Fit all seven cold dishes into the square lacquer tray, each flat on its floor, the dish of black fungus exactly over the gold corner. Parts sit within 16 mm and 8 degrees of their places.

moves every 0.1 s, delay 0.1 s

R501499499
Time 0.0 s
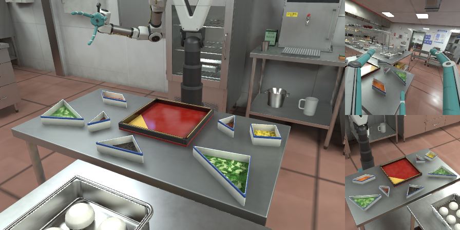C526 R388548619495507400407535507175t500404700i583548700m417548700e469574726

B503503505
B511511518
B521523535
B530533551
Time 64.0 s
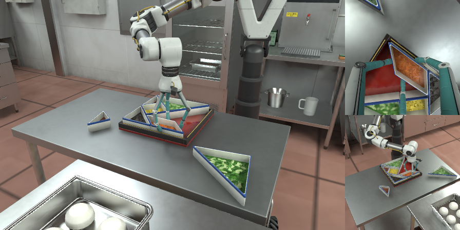C526 R495623477499600500406499535072t500462699i540525700m464523699e468539561

Rt501509499
Rt501509499
Rt501509499
R501500501t501505499i485494498m513497498
Rt500500499i500500501m500500501
Rt500499500i501500500m499500500
Rt500498500i501501500m499501500
Rt500498501i501501500m499501500
Rt500497500i501501500m498502500
Rt500490501i507503500m493504500
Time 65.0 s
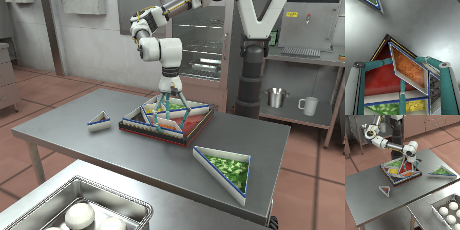C526 R495623477499600500406499535079t500458699i543526700m461524700e468539561

Ri506503500m494502500
Ri503501500
Rt500498500i499499500
R501492501i497498500
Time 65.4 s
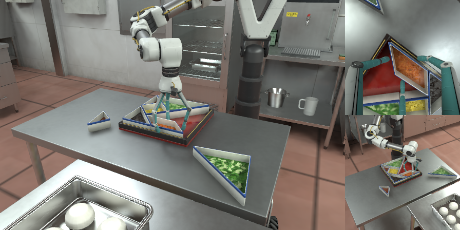C526 R495623477499600500406499535092t500449700i548528700m456526700e468539561

R501480501i497498500
R493470504498502501500t500505500i497497500m504497500
R480467510495506503500i493495500
R468472515492511505500t500505500i496497500m504497500
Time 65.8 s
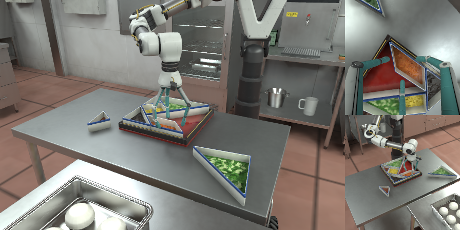C526 R493616478498600498407499537083t500453700i543525700m459524700e465535563

R461481518490515506500t500504500i496498500m504498500
R460489518489518506500i497499500
R460494518489519506500t500509498i488493498m511494498
R460497518488520506500t500502500i498499500m502499500
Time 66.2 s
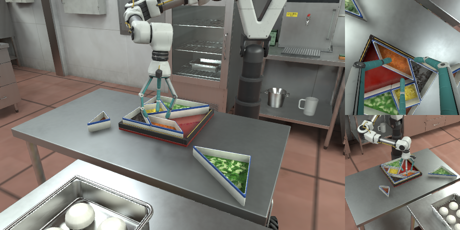C526 R479611483490599488416498554070t500459699i536521700m464521699e459524575

R460498518488520506500t500498500m499501500
R460499518488520505500t500496501
R459499518489520505500m498501500
R457500518491520504500
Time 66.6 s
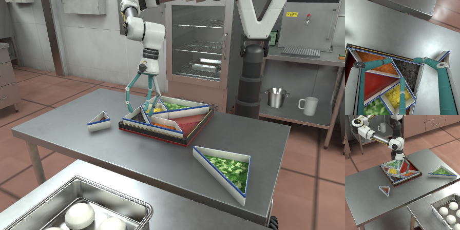C526 R464611487480595478431502572072t500457699i537521700m463521699e456512585

R454500518493522502500
R451499519494523499500
R450499519495523498500
R449499519495523498500
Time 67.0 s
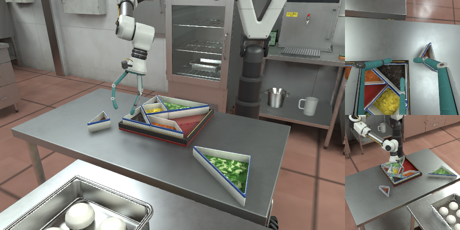C526 R448611493474594477451508587072t500457700i537521700m463521699e456503590

R450499519496522498500
R452499518497518499500
R457498516498513500500
R468499513
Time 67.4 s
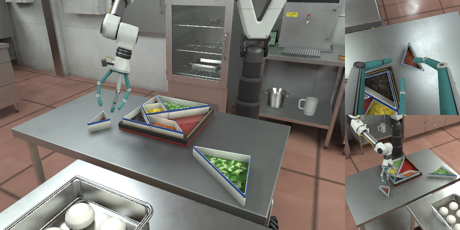C526 R431611499471593479471512595072t500457700i537521700m463521699e456498591

hold
R494498504
hold
hold
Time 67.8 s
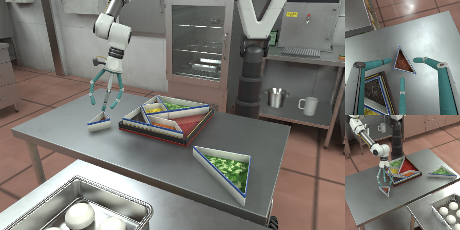C526 R426611501470593480474513596072t500457700i537521700m463521699e456497592

R502499500500501500500
hold
hold
R497503498504500495500
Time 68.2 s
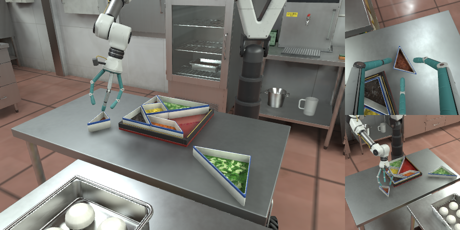C526 R426612500470593480475512596072t500457700i537521700m463521699e456497592

R493509496507500489500
R491514493510500484500
R491516493512500482500
R493517493512500482500
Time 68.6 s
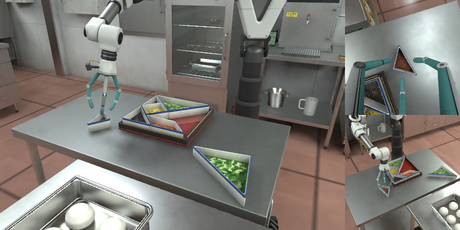C526 R424616499484598490476506597072t500457700i537521700m463521699e456509587

R495518495511500483500
R499520497507500488500
R501520499
R502514501
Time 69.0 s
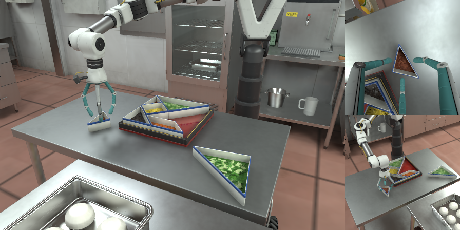C526 R423623498500600500477500597072t500457700i537521700m463521699e459524578

hold
hold
R501499501500500500500t500503500i497498500m502499500
Rt500508500i492496500m507496500
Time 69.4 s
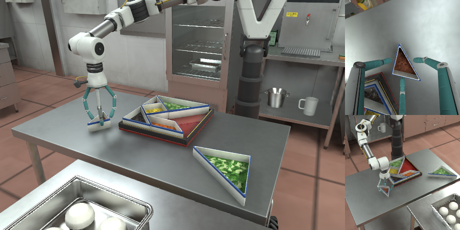C526 R423625498500600500477500597072t500458700i537521700m463521699e459525577

R501498501t500512500i489494499m510494500
Rt500511500i491494499m510494500
Rt500505499i494496499m505497499
Rt500509497i486492496m512493496
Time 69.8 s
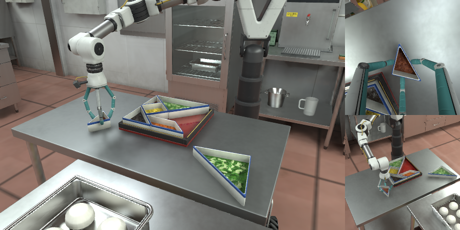C526 R423625498500600500477500597054t500467700i529517700m471517700e459525577

Rt500515496i478487494m520488494
Rt500516496i478487493m520488494
R501496501m520489495
R501489501m520490495
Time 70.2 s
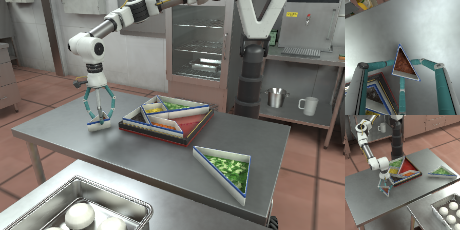C526 R423625498500600500477500597052t500468699i528517699m471516699e459525577

R502478501i479487494
R506463501
R512453501500499500500
R526454500500494500500
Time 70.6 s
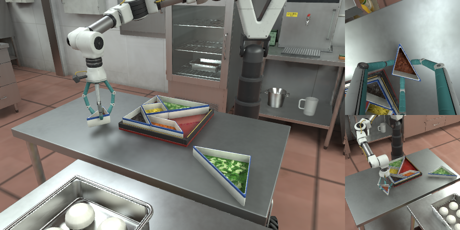C526 R424616498500600500476500597052t500468699i528517699m471516699e458520579

R539462500500488500500
R546476500500482500500
R545486500500478500500
R543494500500476500500t500514497m521491495
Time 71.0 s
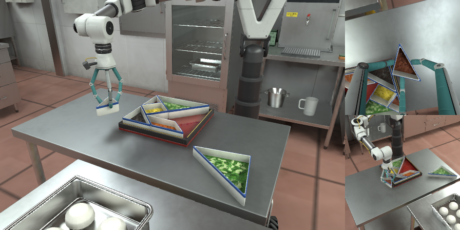C526 R437606498499600500460500592052t500468699i528517699m471516699e456512584

R542497500500475499500
R541498500500475499500
R542498499500476499500
R542498499500476500500
